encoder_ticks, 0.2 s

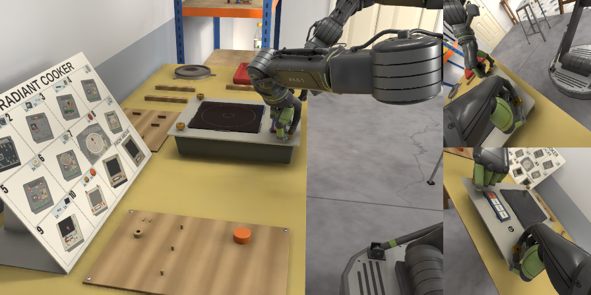R joints 85 46 -104 115 48 -50 57, 469 -108 66, 0 1 -100, 87 49 0, 8, tips 17 31 106, 18 62 107, 7 45 62, -10 42 56, -22 42 51. L joints 84 36 -99 81 123 -64 -77, 471 104 67, 1 1 -100, 35 93 2, 7, tips 19 -31 106, 19 -62 108, 7 -45 63, -10 -43 56, -22 -42 51. Torso joints 352. Base. Camera 462 985 506, 17 -87 -47, -98 -19 0
3016,2571,861,3359,2590,1474,2697,8,17,31,106,18,62,107,7,45,62,-10,42,56,-22,42,51,3001,2452,924,2972,3445,1316,1175,7,19,-31,106,19,-62,108,7,-45,63,-10,-43,56,-22,-42,51,352,0,0,2048

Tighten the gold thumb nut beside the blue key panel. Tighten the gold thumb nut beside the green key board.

2978,2526,897,3386,2497,1286,2941,0,18,35,104,19,55,105,7,45,63,-11,42,57,-21,41,52,3002,2379,926,2872,3470,1169,982,0,17,-34,105,20,-54,104,7,-45,62,-11,-43,56,-21,-42,52,352,0,0,2048
